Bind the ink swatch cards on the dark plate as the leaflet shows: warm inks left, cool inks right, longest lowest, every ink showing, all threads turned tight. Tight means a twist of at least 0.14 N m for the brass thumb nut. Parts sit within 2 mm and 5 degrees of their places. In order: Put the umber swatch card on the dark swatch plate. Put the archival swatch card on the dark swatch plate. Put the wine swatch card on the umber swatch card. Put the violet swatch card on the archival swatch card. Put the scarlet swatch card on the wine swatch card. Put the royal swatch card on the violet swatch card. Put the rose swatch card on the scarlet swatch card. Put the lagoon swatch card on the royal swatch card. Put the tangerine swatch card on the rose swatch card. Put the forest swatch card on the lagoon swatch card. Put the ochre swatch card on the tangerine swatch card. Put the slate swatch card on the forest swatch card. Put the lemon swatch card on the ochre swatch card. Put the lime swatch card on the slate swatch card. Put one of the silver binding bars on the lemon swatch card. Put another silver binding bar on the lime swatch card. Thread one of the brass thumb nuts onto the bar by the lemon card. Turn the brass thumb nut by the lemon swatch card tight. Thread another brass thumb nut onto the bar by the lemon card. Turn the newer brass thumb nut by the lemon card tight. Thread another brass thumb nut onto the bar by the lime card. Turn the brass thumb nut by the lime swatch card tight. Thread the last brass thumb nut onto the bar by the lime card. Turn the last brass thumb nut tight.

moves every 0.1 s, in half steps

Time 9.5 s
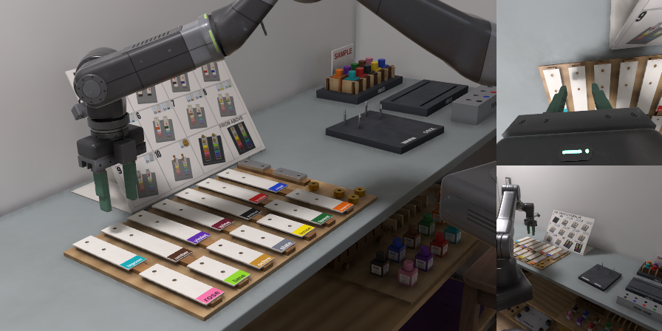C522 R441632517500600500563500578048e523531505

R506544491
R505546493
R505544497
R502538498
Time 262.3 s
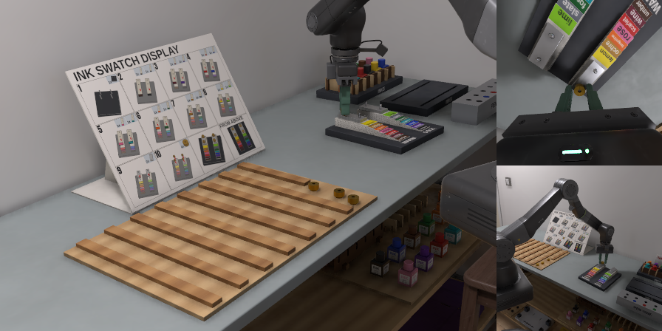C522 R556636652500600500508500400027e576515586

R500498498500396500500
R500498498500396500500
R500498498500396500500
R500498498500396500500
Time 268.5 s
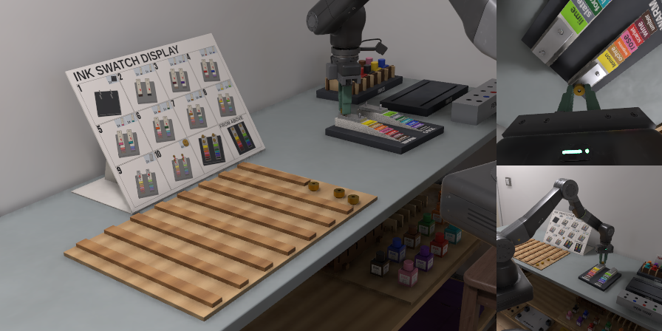C522 R556635652500600499505499400021e576515586

R500502500502606498500
R500502500500606500500
R502502500500606502500
R502502498500584500500
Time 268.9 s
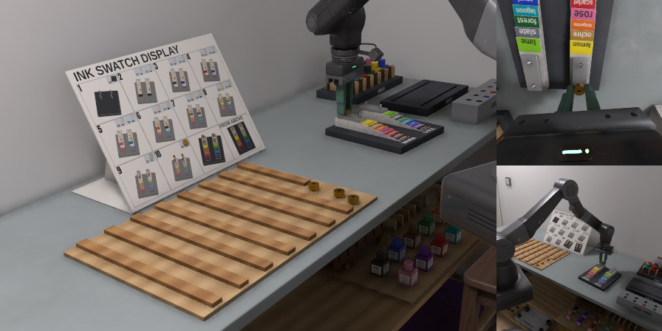C522 R556636652500600500435499424021e576515586

R502502498502542500500
hold
R500500498500502500500
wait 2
R500500498500500500510
R502500498500500500507
hold
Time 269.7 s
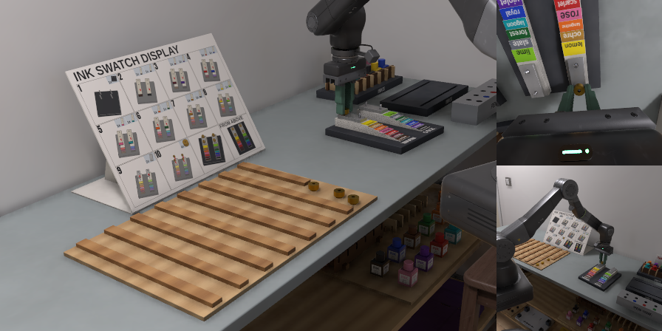C522 R556636652500600500428500431020e576515586

hold
hold
hold
R500496500
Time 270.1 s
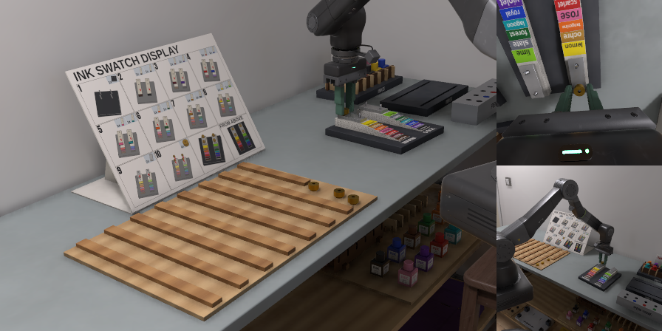C522 R556636652500600500427500431027e576515586

R500490500
R500478498
R499464494500496500500
R495462483500484500505
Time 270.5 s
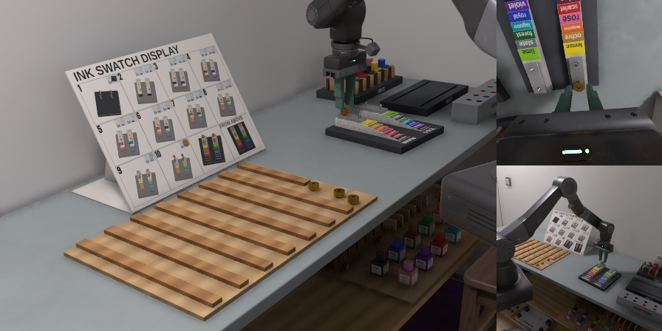C522 R556631652500600500429500429027e577512585

R490474466500464500500
R484486444500440500500
R480494423500416500500
R476498410500402500500
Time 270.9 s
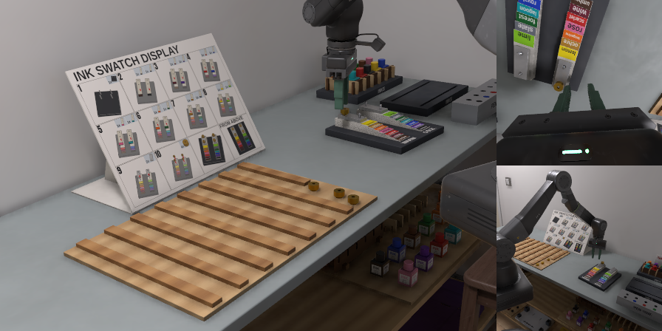C522 R552628641500600500464500407032e576506577

R475498406500396500500
R474498403500394500500
R474498403500394500500
R474500403500396500500
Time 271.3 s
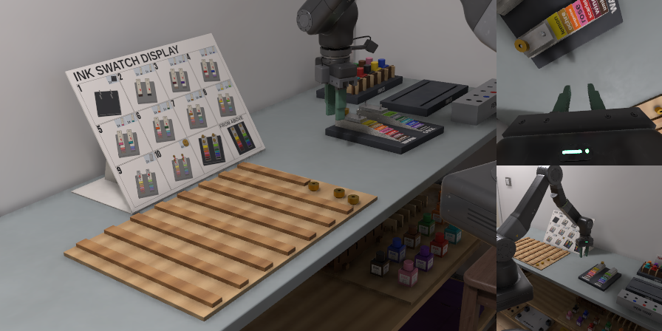C522 R546628618500600501549501413032e572498566

R474500403498396500500
R476498404498394500500
R475498406500394500500
R475500406500394500500
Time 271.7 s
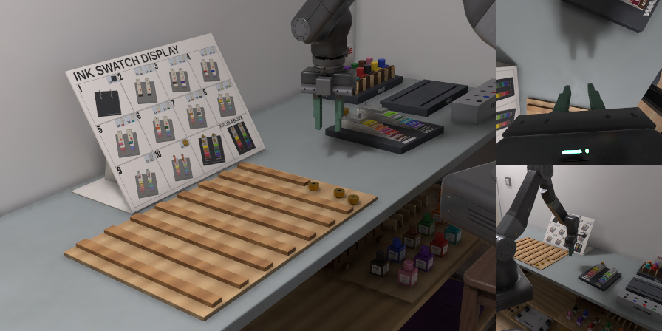C522 R541628600500600501594500465032e568493554

R473498405498394500500
R473498405498396500500
R476498404500396500500
R475500406500396500500
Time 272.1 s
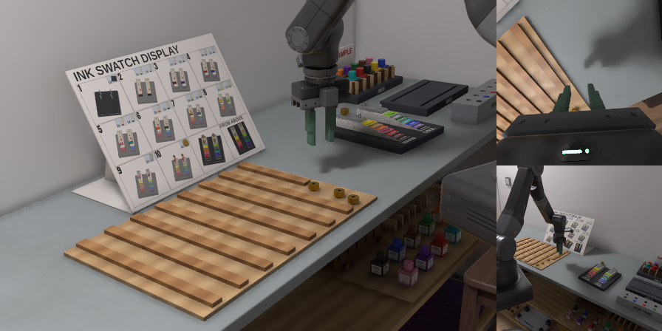C522 R534628577500600501586499550032e565490542

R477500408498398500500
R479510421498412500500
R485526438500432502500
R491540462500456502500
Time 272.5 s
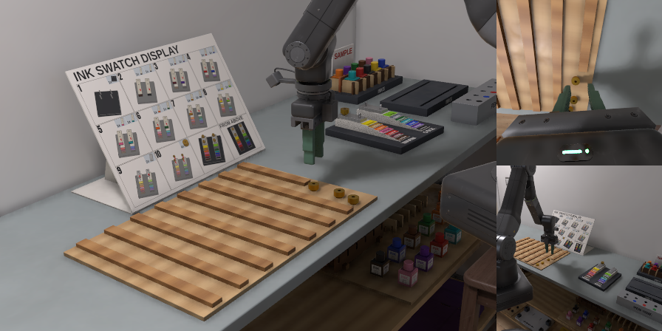C522 R529632561500600501543500590032e560490533

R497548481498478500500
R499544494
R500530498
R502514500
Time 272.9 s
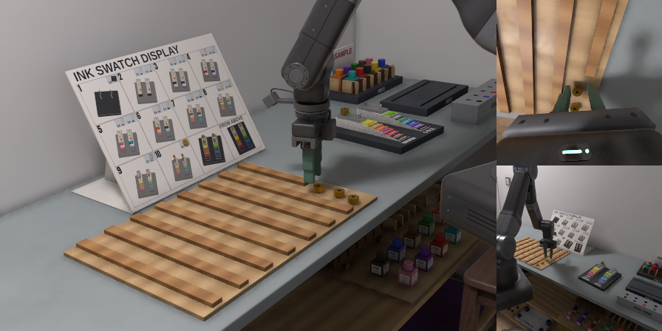C522 R529640560500600500538500593032e553496534

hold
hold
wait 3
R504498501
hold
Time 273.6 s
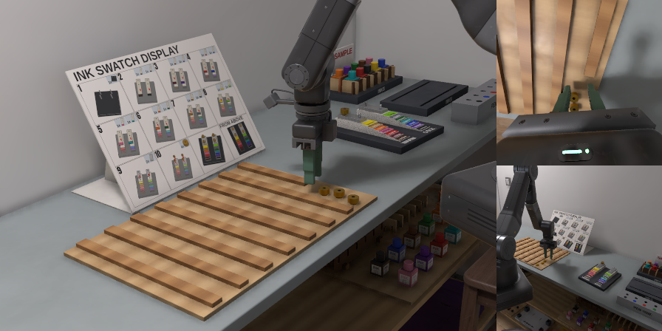C522 R529641560500600500538500593032e553496534

hold
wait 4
R504500499502496500497
R505500497500492500500
R507498493500484500500
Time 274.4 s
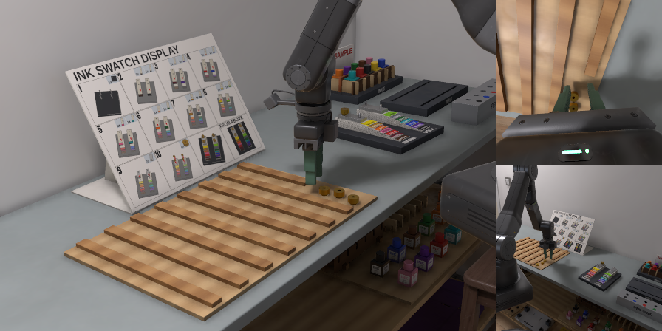C522 R529641560500600500535500594032e553496534

R510498492500476502500
R510498488500470502500
R513500486500468500500
R515500487500466500500
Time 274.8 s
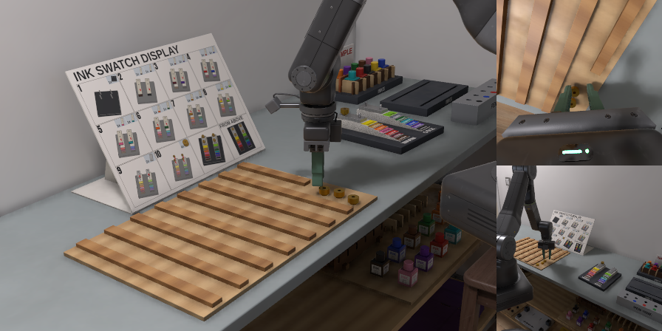C522 R531641557500600500512500599029e553496533

R513498486500464500500
R512498488500468500500
R512500490500472500500
R507500493500482500500
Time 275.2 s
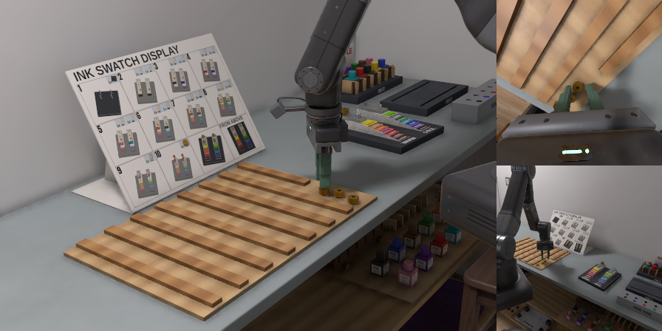C522 R534641555500600500489500599029e554495532

R505498495500490500500
hold
hold
hold
R502504500
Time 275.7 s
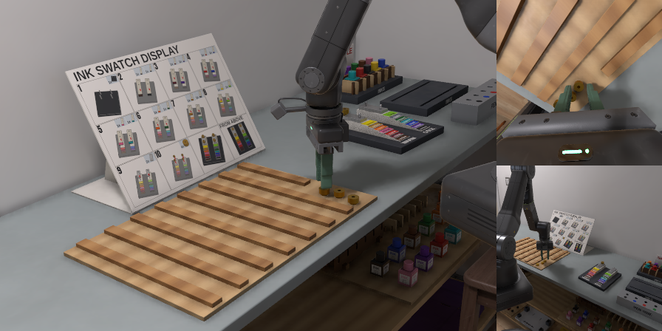C522 R534641554500600500486500599029e554495531

R502508500
R502514498
R502520498
R502516498
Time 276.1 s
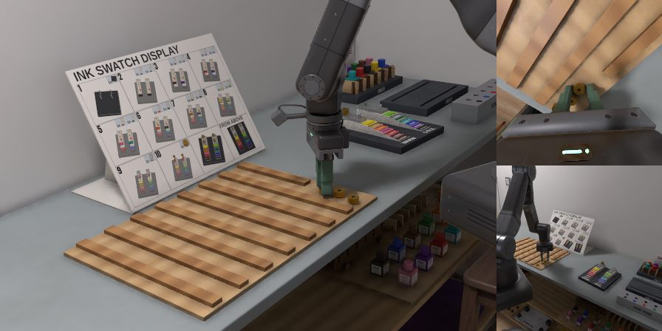C522 R534645554500600500486500599029e551497532

R502508498
hold
R502500500
R502500500500500500471
hold
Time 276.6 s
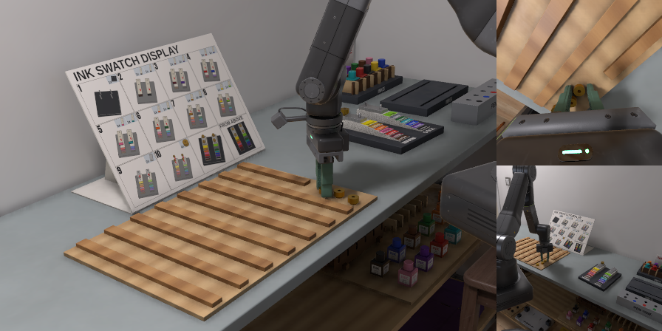C522 R534645554500600500486500599029e550498532

hold
hold
hold
hold
hold
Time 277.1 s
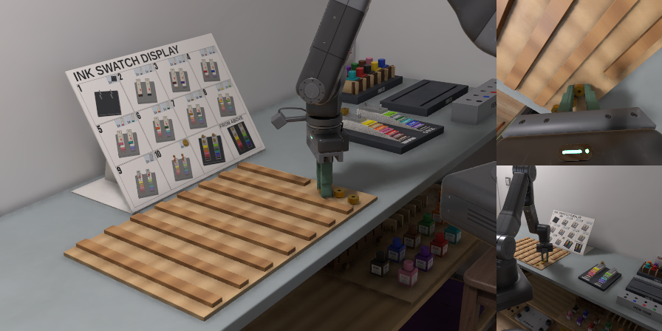C522 R534645554500600500486500599020e550498532

hold
R502490500
R502480500
R504460503
R507444507
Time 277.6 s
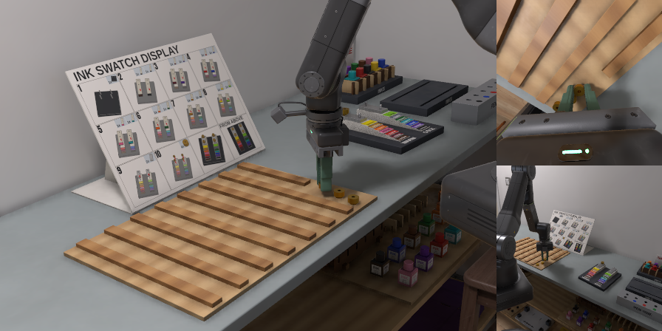C522 R534643554500600500486500599020e554495531

R510436522500504500500
R517440540500508500500
R524458566500510500500
R529476585500514500500
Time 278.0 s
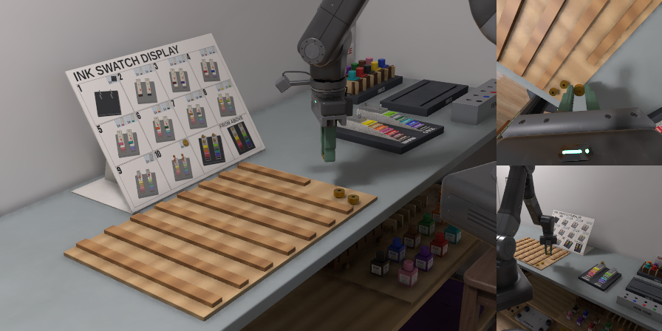C522 R537629563500600500491500600020e565487534

R533490596502516500500
R534498598502516500500
R536500601500516500500
R534498600500516500500
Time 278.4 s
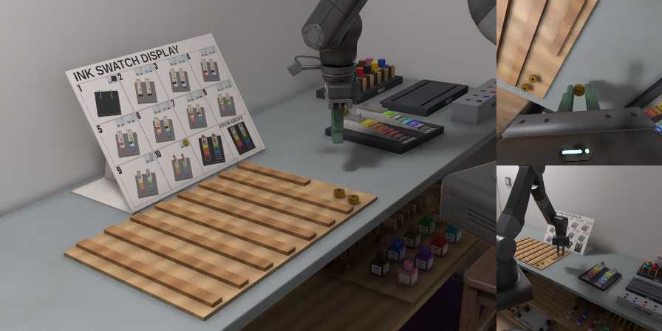C522 R544628584499600499503501600020e570489546

R534498600502516498500
R534500600502518498500
R536500599502518500500
R536498599502516500500
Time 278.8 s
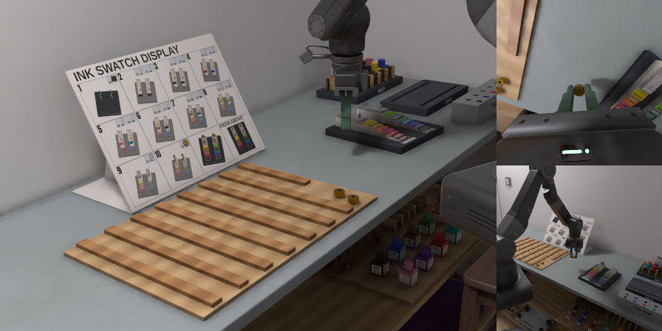C522 R550628603500600499515501599020e574493559

R534498598502516500500
R534498598500516500500
R534500598500516500500
R533500596502516498500
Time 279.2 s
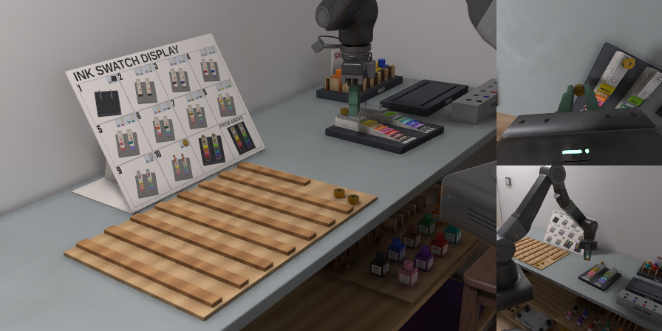C522 R559628628499600499528501596020e579499571

R529502585502514498500
R525504570500512500500
R518510546500508500500
R509514526502506500500
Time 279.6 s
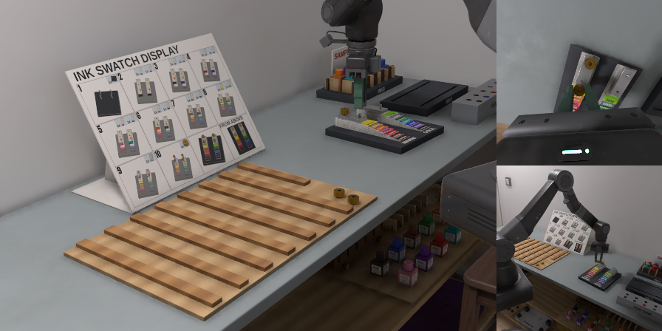C522 R564630643500600499536501593020e581505580

R502512509
hold
R500500498
hold
hold
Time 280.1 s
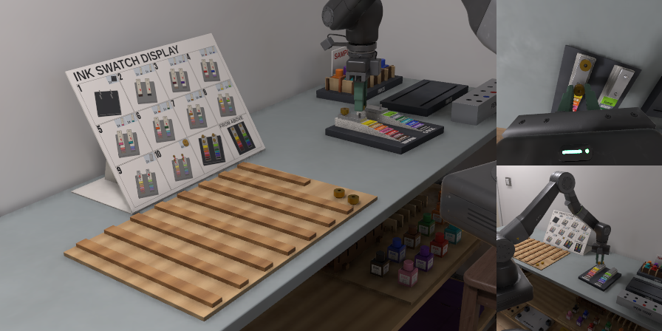C522 R565631645500600500538500593020e581506581

hold
hold
R498500498
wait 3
R500500498
R500504498
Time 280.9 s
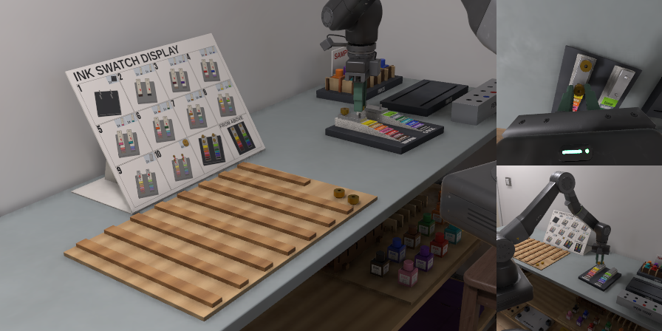C522 R564632645500600500538500593020e581507582

R500506498
R500506498
R502508498
R502508498
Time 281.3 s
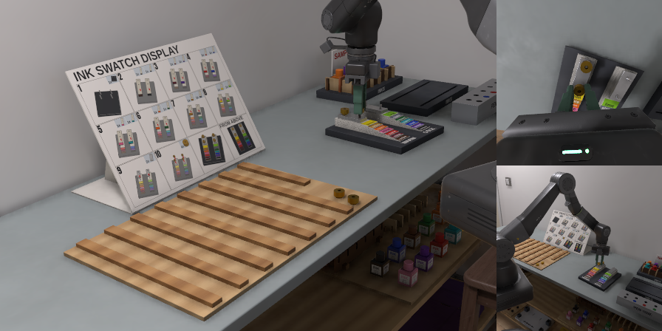C522 R564634644500600500538500593020e580508582

R500506498
R500506498500506500500
R500504498500544500500
R502502498500584500500
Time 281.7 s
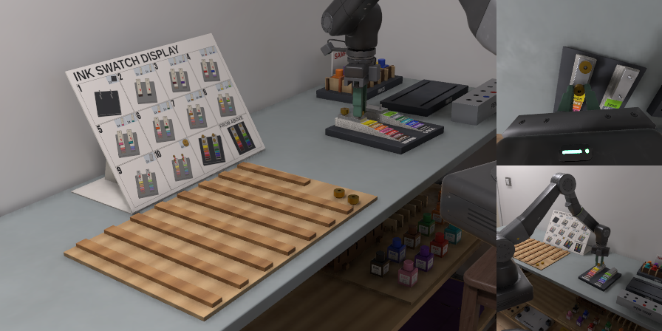C522 R564635644500600500550500587020e580508583

R502502498500602500500
R502502498500608500500
R502502498500608500500
R502502498500608500500
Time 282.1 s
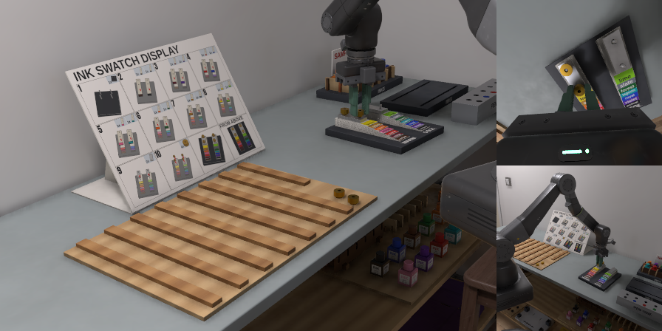C522 R564635644500600500596500527020e580508583

R502502498500608500500
R502502498500608500500
R502502498500608500500
R502502498500608500500
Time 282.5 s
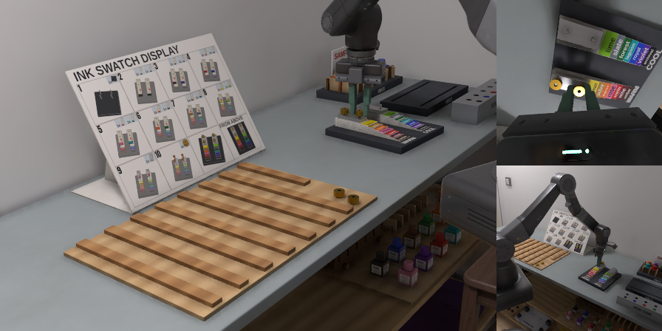C522 R564635644500600500587500450020e580508583

R502502498500608500500
R502502498500608500500
R502502498500608500500
R502502498500608500500
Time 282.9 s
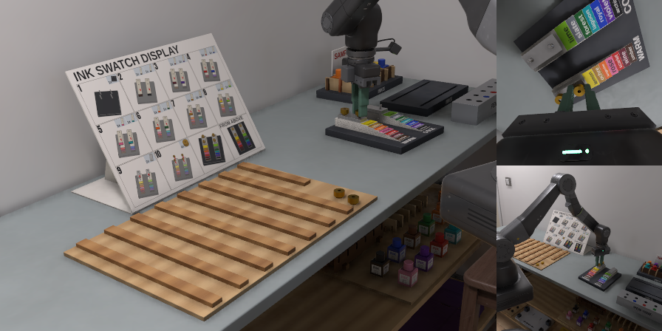C522 R564635644500600500525500403020e580509583

R502502498500608500500
R502502498500608500500
R502502498500608500500
R502502498500600500500
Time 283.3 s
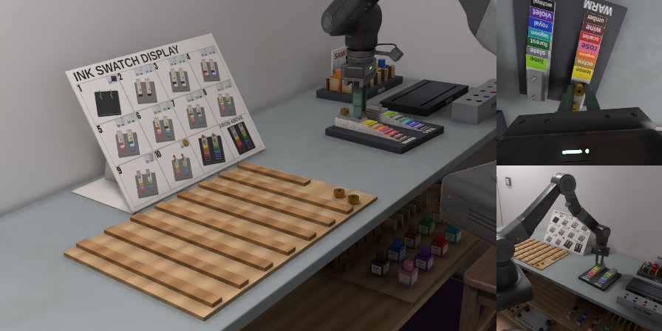C522 R564635644500600500448500415020e580509583

R502502498500562500500
R502502498500524500500
hold
hold
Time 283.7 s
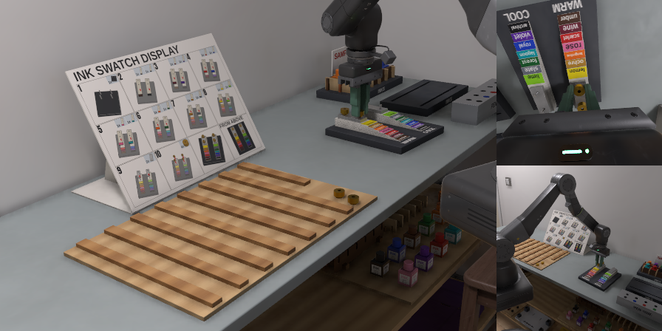C522 R564635644500600500426500432020e580509583

R502502498500500500510
R502502498500500500507
hold
hold
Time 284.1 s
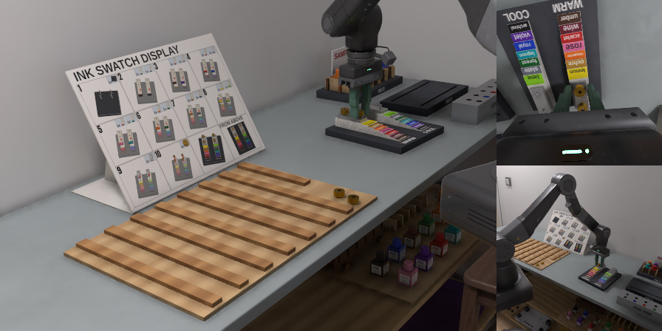C522 R564635644500600500426500432030e580509583

R500498498500492500500
R500496498500454500500
R500498500500412500500
R500498500500392500500
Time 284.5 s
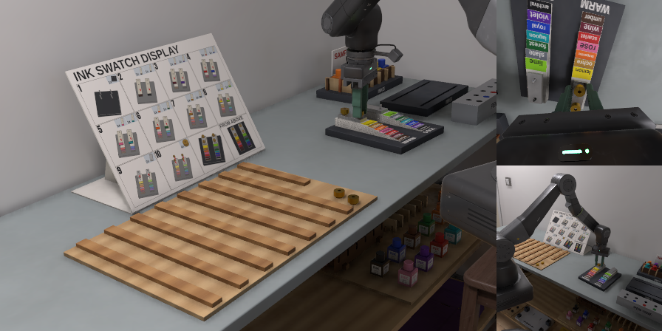C522 R564635645500600500462500407027e580509583

R500498498500390500500
R500498498500390500500
R500498498500388500500
R500498498500388502500
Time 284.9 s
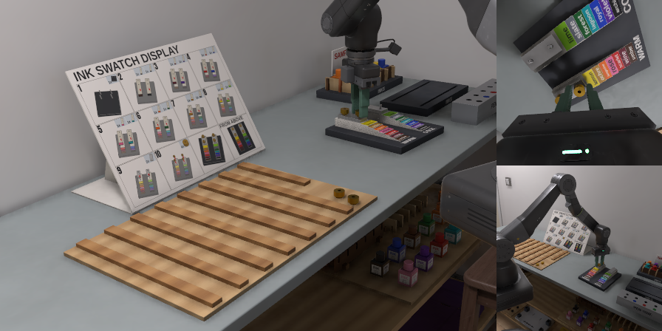C522 R564635644500600500543500410027e580509583

R500498498500388502500
R502498498500388500500
R500498498500388500500
R500498498500390500500
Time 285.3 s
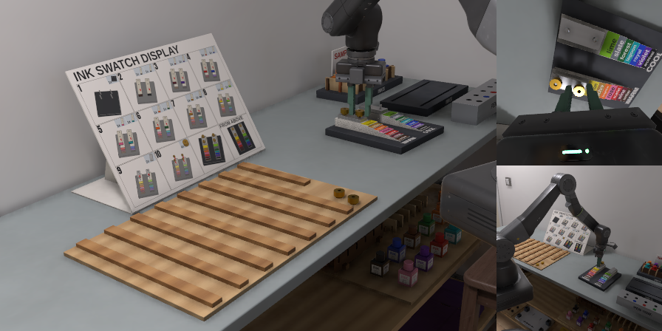C522 R564635644500600500596500471027e580509583

R500498500502390500500
R500498498502388500500
R500498498500388500500
R500498498500388500500
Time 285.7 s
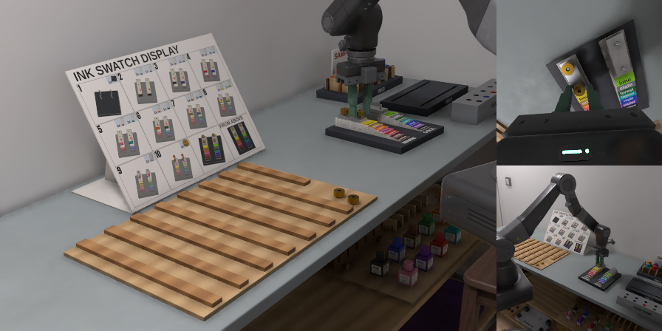C522 R564635644499600500591500542027e580508583

R502498500500388500500
R502498498500390498500
R500498498502390498500
R500498498500388500500
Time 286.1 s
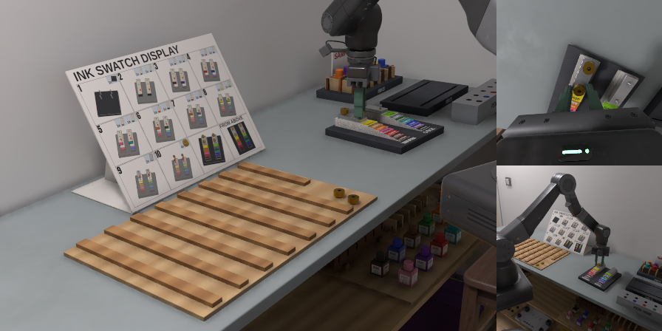C522 R564635644500600500530500595027e580508583

R500498498500388500500
R500498498500388500500
R500498498500388500500
R502498500500390500500
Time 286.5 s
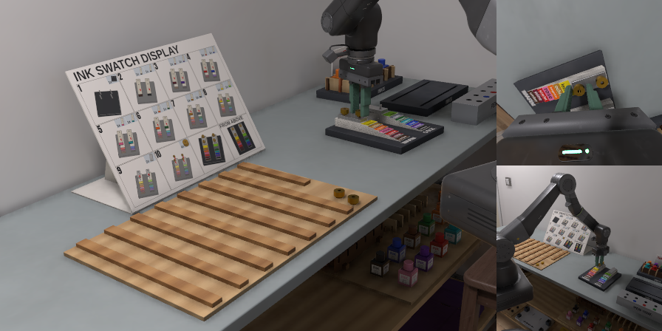C522 R564635644500600500449500586027e580508583

R502498498500390500500
R500498498502388500500
R500498498502388500500
R500498498500388500500
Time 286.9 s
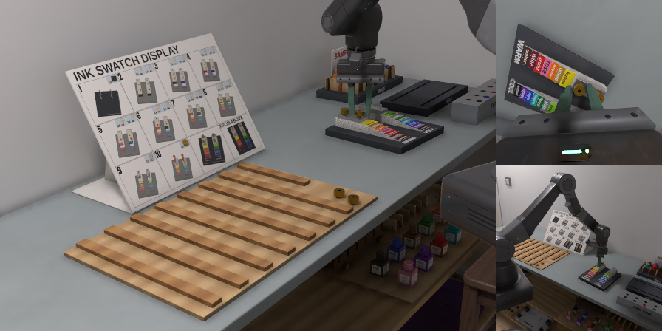C522 R564635644500600500400500509027e580508583

R500498498500396500500
R500498498500436500500
R500498498500478500500
hold
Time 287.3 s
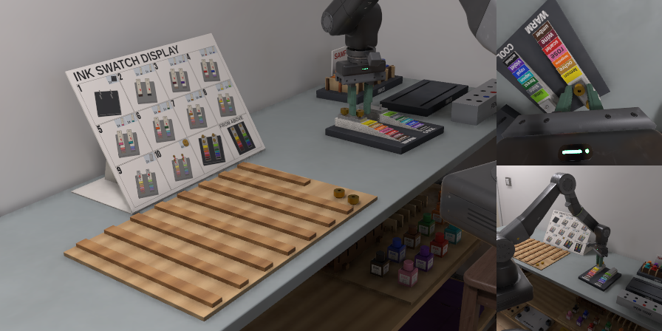C522 R564635644500600500404500471027e580508583

hold
R502500500500500500473
hold
R500498498
hold
